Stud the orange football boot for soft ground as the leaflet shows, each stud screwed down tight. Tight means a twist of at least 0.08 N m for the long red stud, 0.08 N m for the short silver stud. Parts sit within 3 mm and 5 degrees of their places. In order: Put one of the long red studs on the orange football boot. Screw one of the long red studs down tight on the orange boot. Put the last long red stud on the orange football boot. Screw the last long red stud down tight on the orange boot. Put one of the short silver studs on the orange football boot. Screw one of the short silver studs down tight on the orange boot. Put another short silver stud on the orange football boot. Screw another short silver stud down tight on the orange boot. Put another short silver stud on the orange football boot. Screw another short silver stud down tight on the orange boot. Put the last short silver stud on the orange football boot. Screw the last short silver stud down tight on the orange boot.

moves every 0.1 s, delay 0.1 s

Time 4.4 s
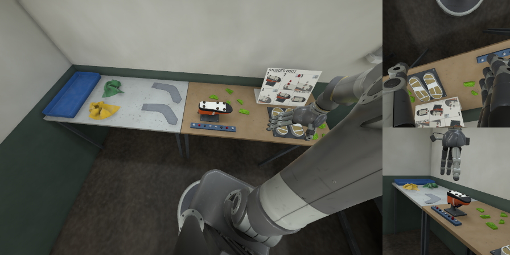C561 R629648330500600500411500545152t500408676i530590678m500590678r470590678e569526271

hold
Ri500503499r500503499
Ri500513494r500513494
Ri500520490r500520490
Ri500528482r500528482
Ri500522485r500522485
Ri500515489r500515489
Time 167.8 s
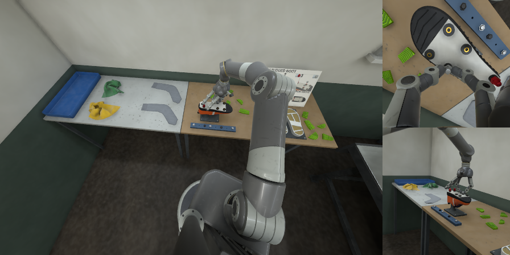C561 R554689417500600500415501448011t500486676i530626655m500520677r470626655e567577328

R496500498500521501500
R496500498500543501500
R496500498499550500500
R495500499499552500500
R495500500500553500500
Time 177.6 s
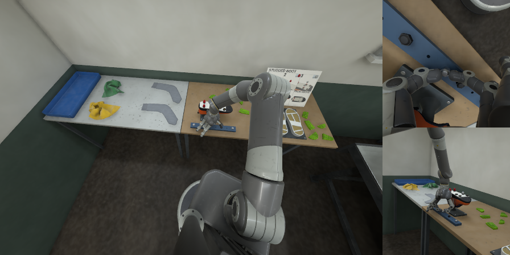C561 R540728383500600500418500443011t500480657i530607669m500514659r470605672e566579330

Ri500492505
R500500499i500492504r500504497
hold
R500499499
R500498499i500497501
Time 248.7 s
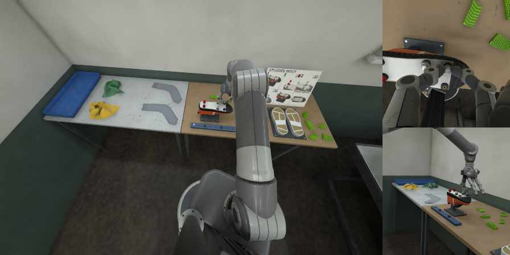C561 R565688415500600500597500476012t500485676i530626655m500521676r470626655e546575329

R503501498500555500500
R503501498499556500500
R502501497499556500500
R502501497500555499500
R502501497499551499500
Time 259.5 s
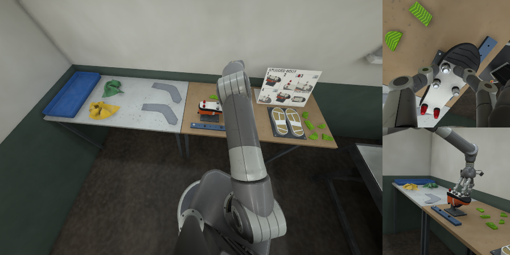C561 R565689415500600500551500414028t500473676i530626655m500524678r470626655e539578330

R500499500500448500500
R500499500500448500500
R500500500500448501500
R500500500500449501500
R501499500500449500500
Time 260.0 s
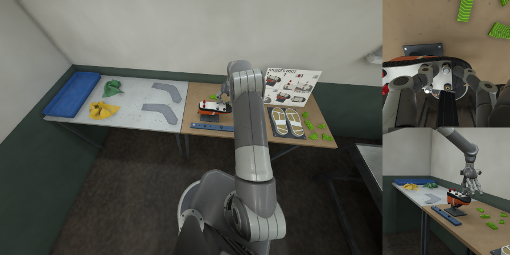C561 R565689415500600500600500498028t500473676i530626655m500524678r470626655e548574329

R500500500500448500500
R500500500500449500500
R500500500500449500500
R500500500500449500500
R500500500500448500500
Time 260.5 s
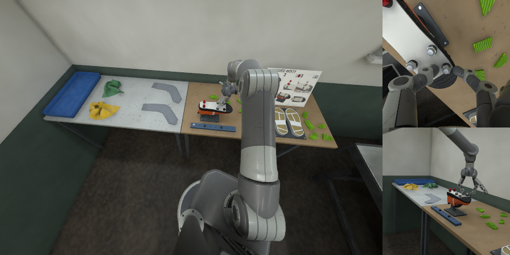C561 R565689415500600500555499584028t500473676i530626655m500524678r470626655e556573328

R500500500499448500500
R500499500499449500500
R500500500500449500500
R500500499500449500500
R500500499500449500500
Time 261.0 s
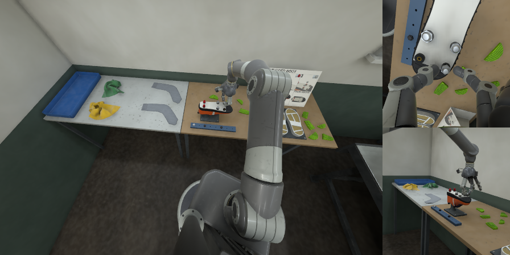C561 R565689415500600500458500591028t500473676i530626655m500524678r470626655e564573328

R499500500500448500500
R500500500499448500500
R500500500499449500500
R500500500500449500500
R501500499500449500500
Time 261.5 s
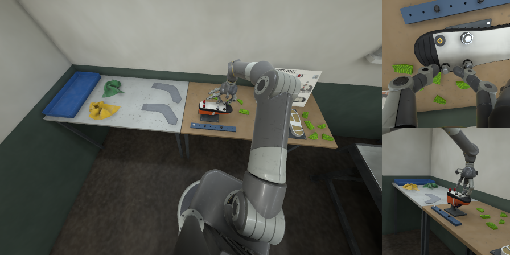C561 R565689415500600500401500513027t500473676i530626655m500524677r470626655e570575327

R500500499500449500500m500501501
R500500500500453500500
R500500500500470500500
Rm500499500
hold
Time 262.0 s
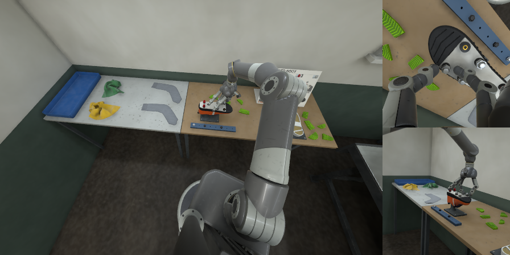C561 R565689415500600500414500448028t500473676i530626655m500525678r470626655e575576327

hold
Rt500510499m500492498
Rt500512498m500491497
Rt500512498m500491497
Rt500512497m500491497
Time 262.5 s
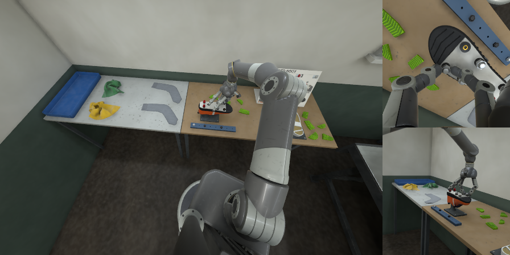C561 R565689415500600500414500449014t500481675i530626655m500518676r470626655e575576327

Rt500512497m500491497
Rt500512497
hold
Rm500490496
Rt500511496
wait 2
R498500499499521501500
R498500499500542501500
R497500499500549500500
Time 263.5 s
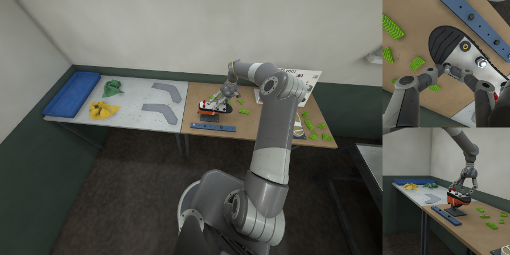C561 R566689415500600500405500469012t500483676i530626655m500519677r470626655e573576327

R497500499500550500500
R497500500500551500500
R498500500500552500500
R498500501500553501500
R498500501500553501500
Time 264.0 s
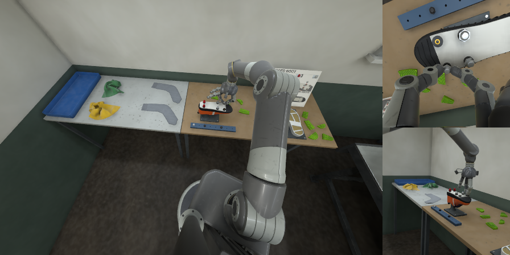C561 R566689415500600500422500562012t500483676i530626655m500519676r470626655e566574328

R498500501500552500500
R498500501500552500500
R499500502501552500500
R499500502501552500500
R500500502500552500500
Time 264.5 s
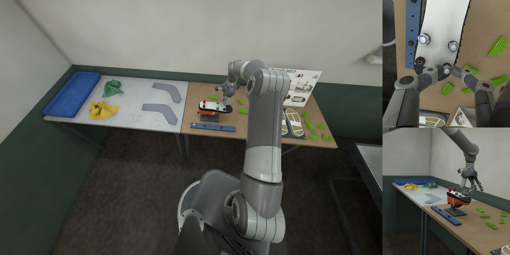C561 R565689415500600500511500599012t500483676i530626655m500519676r470626655e559573328

R500500502500553500500
R501500501500553499500
R501500501500552499500
R501500501501552500500
R501500500501552500500
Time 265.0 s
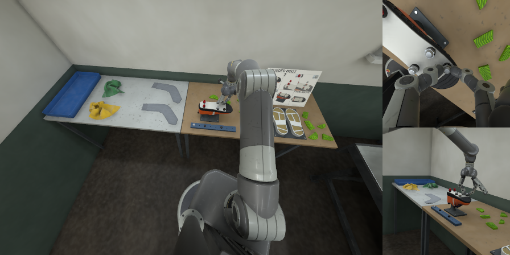C561 R565689415500600499590500543012t500483676i530626655m500519676r470626655e551574329

R502500500500552500500e488503501
R502501500500552499500
R502500499500552499500
R502500499500552500500
R502501499500552500500
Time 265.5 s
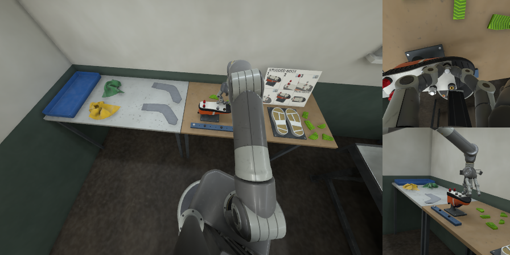C561 R565689415500600500584500446012t500483676i530626655m500519676r470626655e543576329

R501500498500551500500
R501500498499551500500
R501501497499550500500
R500501497500534499500
R500500497500513500500
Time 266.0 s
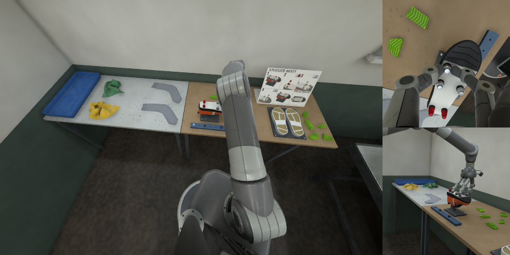C561 R565689415500600500504500400012t500483676i530626655m500519676r470626655e535579329

hold
R500500498499499500500
hold
hold
Rt500498499m500505500
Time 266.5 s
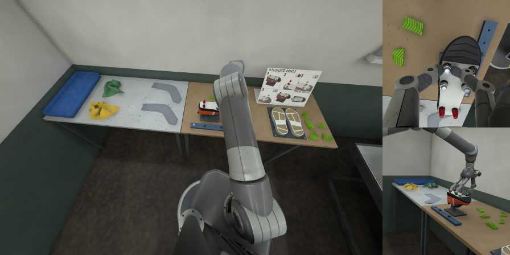C561 R565689415500600500499500400012t500483676i530626655m500519676r470626655e535580330

Rt500494498m500504499
Rm500504499
Rt500495498m500505500
R500500499t500493499m500503501
Rt500494501
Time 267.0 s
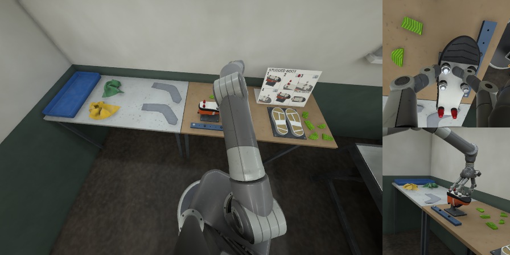C561 R565689415500600500499500400024t500477674i530626655m500524676r470626655e535580330

Rt500497502m500500502
hold
hold
R500499500500478500500
R500499500500455500500
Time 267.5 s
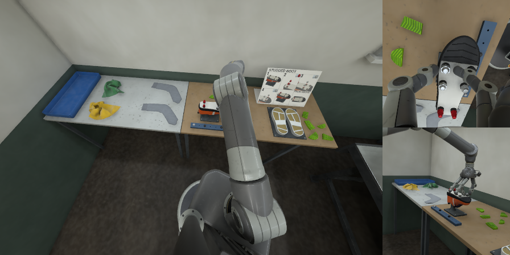C561 R565689415500600500513500401029t500473676i530626655m500525678r470626655e536579330

R501499500500448500500
R501500500500448500500
R500499500500448500500
R500500500500448500500
R501500500500448501500
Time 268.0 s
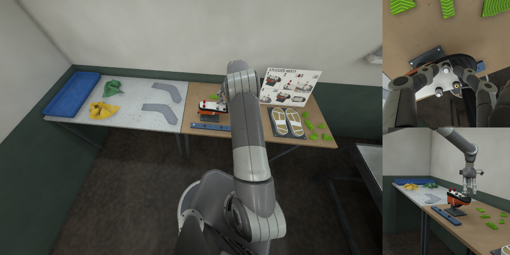C561 R565689415501600500591499459028t500473676i530626655m500525678r470626655e544575329

R500499500500448501500
R500499500500448500500
R500500500500448500500
R500500501500448500500
R500500500500448500500
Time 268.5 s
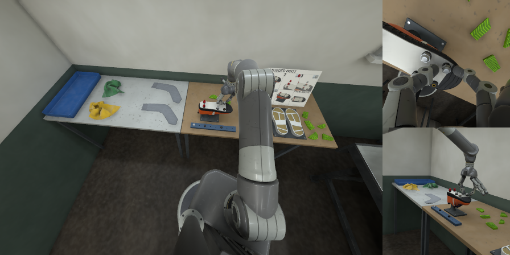C561 R565689415500600500582500557028t500473676i530626655m500525678r470626655e553573328

R500500500500449500500
R500500500500449500500
R500500500500448500500
R500500500499448500500
R500499500499448500500
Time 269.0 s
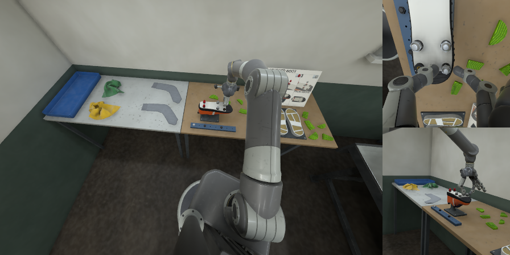C561 R565689415500600500495500600028t500473676i530626655m500525678r470626655e561573328

R500500500500448500500
R500500499500449500500
R500500499500448500500
R500500500500448500500
R500501499500449500500
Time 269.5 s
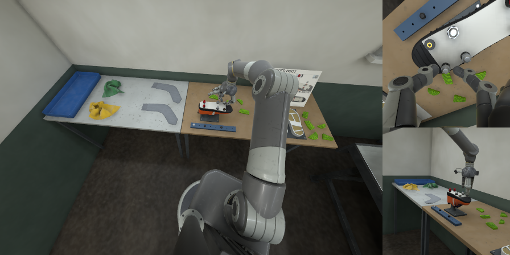C561 R565688415500600500412500548028t500473676i530626655m500525678r470626655e568574327

R500501499500450500500
R500500500500450500500
R500500500499450500500m500501501
R500500500500452500500
R500501500500468500500
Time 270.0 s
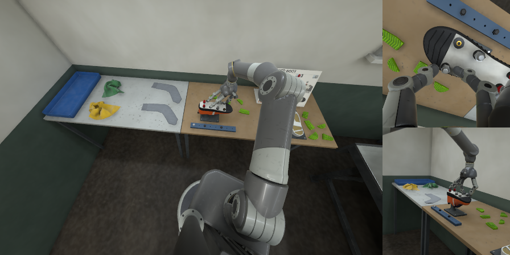C561 R565689415500600500411500455029t500473676i530626655m500525678r470626655e575576326

hold
R500500500500499500500
hold
Rt500506500m500494500
Rt500512498m500491497
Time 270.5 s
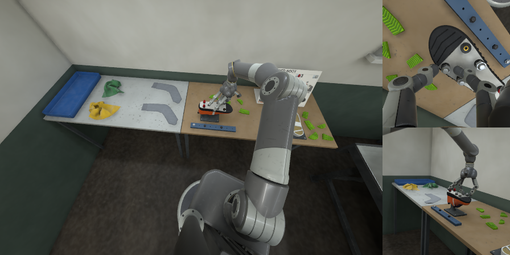C561 R565689415500600500416500445027t500474676i530626655m500524679r470626655e575576327

Rt500512498m500491497
Rt500512497m500491497
Rt500512497m500491497
hold
Rm500491496
hold
Rm500490496
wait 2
R498500499500521500500
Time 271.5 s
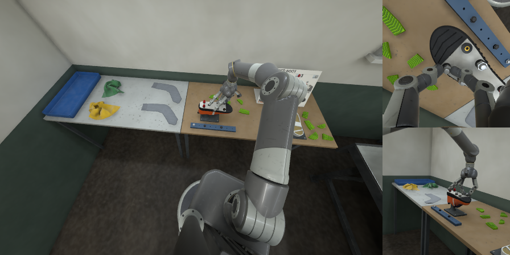C561 R565689415500600500416500446013t500482676i530626655m500518677r470626655e575576327

R498500499500543500500
R498500499500550500500
R498500500500550500500
R498500500500550500500
R498500500500551501500
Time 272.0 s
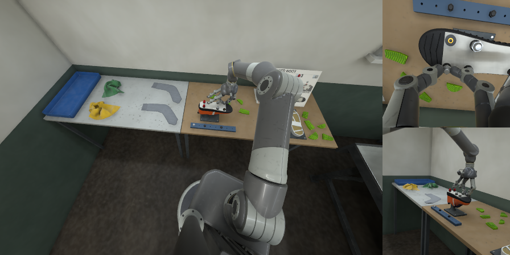C561 R565689415500600500403500523012t500482676i530626655m500518677r470626655e569575327

R498500500500551501500
R498500501500552500500
R499500501500553500500
R499500501500553500500
R499500501500552500500
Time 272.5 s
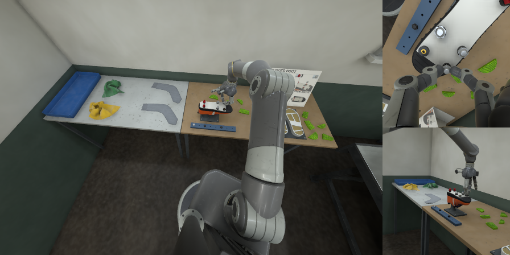C561 R566689415500600500467500594012t500482676i530626655m500518677r470626655e563574328

R499500501501552500500
R500500501501553499500
R500500501500553500500
R500500501500553500500
R501500501500552500500
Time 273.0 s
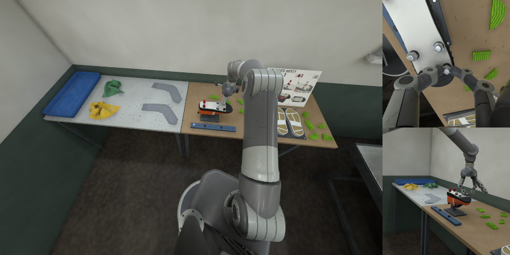C561 R565689415500600500563500578012t500482676i530626655m500518677r470626655e554573329

R501500500500552500500
R501500500500552500500
R501500500500552499500
R501500499500552499500e487502501
R501500499500552500500
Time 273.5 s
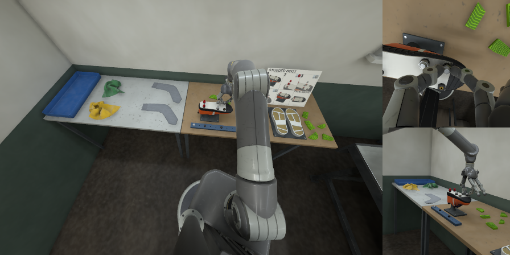C561 R565689415500600500599500487012t500482676i530626655m500518677r470626655e547575329

R501500499500552500500
R501500499500552499500
R501500498500552499500
R501500498500552500500
R500500498500551500500
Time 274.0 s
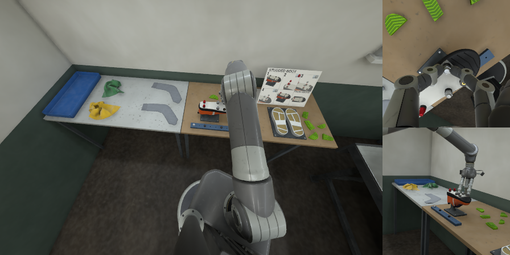C561 R565689415500600500541500409013t500482676i530626655m500518677r470626655e538578329

R500500498500536500500
R500500498500514500500
R500500498499502500500
hold
hold
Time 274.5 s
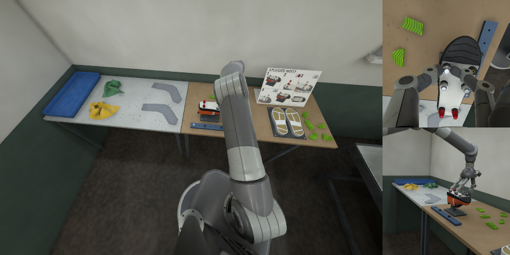C561 R565689415500600500499500400012t500482676i530626655m500518677r470626655e535580330

Rt500501499m500501500
Rt500493499m500504499
Rt500495498
Rt500495498m500504499
Rt500493499m500504500
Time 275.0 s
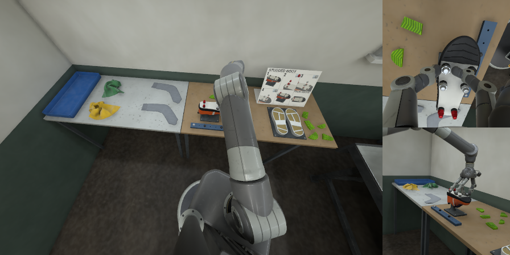C561 R565689415500600500499500400021t500477674i530626655m500522676r470626655e535580330

Rt500496501m500503501
Rm500501502
hold
Rt500500501m500500501
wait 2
R500499500500478500500
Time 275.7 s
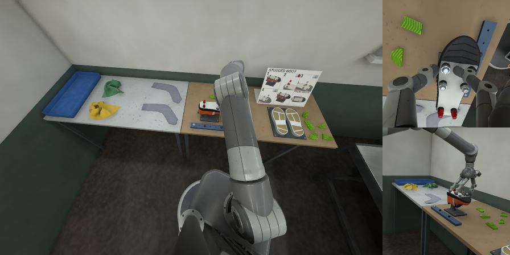C561 R565689415500600500499500400028t500473676i530626655m500524678r470626655e535580330

R500498500500455500500
R501498500500448500500
R501499500500448500500
R500500500500449501500
R500500500500449501500
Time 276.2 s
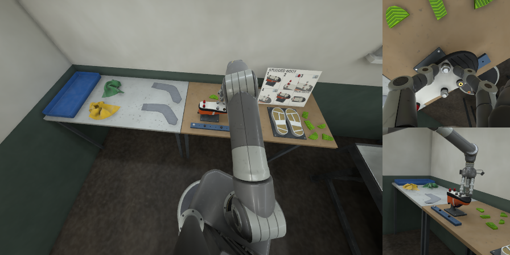C561 R565689415500600500581500441028t500473676i530626655m500524678r470626655e543576329

R500500500500449500500
R500499500500449500500
R500499500500448500500
R500500500500448500500
R500500500500449500500
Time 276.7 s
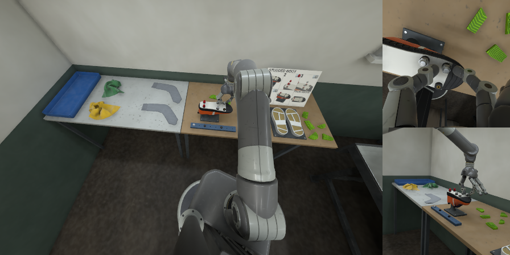C561 R565689415500600500593499538028t500473676i530626655m500524678r470626655e552573329

R500500500500449500500
R500500500500449500500
R500500500499449500500
R500500500499449500500
R500500500500449501500
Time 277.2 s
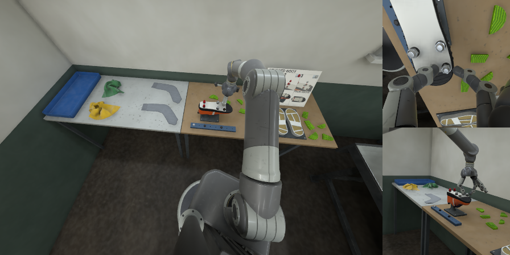C561 R565689415501600500518500598028t500473676i530626655m500524678r470626655e560573328

R500500499500448501500
R500499499500448500500
R500500500500449500500
R500500500500449500500
R500500500500449500500
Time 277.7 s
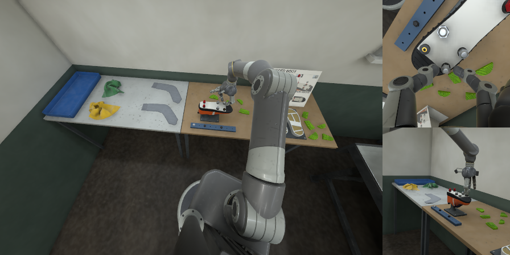C561 R565689415500600500426500567028t500473676i530626655m500524678r470626655e567574327

R500500499500449500500
R500500500500448500500
R500500500500449500500
R501501500500450500500
R500502499500453500500m500500501
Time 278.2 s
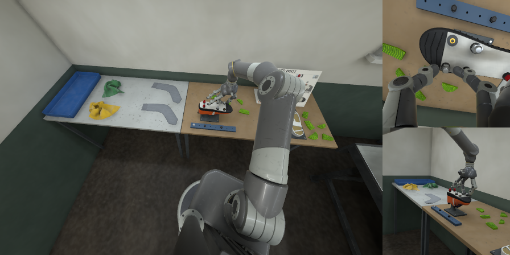C561 R565689415500600500403500474028t500473676i530626655m500524678r470626655e574576327

R500501500500470500500
hold
R500500500500499500500
hold
Rt500508500m500492500
Rt500521496m500484495
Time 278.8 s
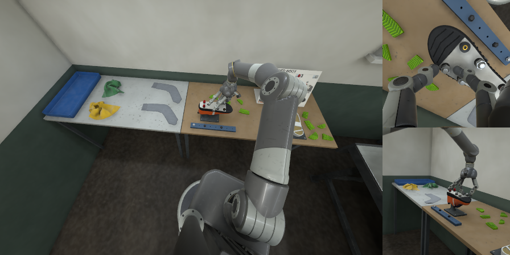C561 R565689415500600500414500449028t500473676i530626655m500524678r470626655e575577327

Rt500521495m500483494
Rt500522493m500484493
Rt500524491m500484493
Rt500524490m500483493
Rt500522490
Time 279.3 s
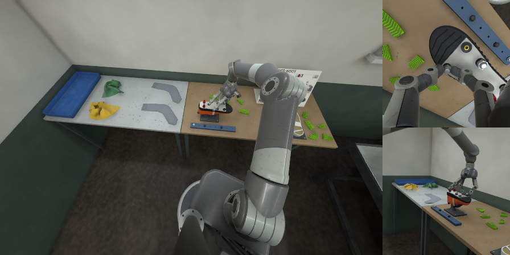C561 R566689415500600500414500449011t500484676i530626655m500519678r470626655e575577327

R497500498500500500500m500480492
hold
hold
R496500498500521500500
R496500498500543500500
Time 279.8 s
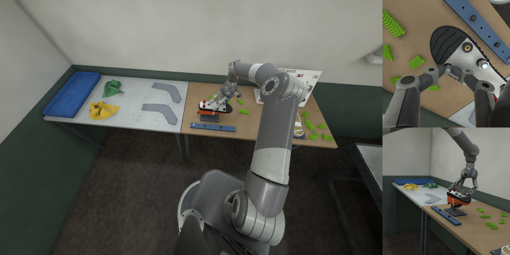C561 R566689415500600500412500453011t500485676i530626655m500520678r470626655e574576326

R496500498500550501500
R496500499500551501500
R496500500500550500500
R496500501500550500500
R496500501500551500500
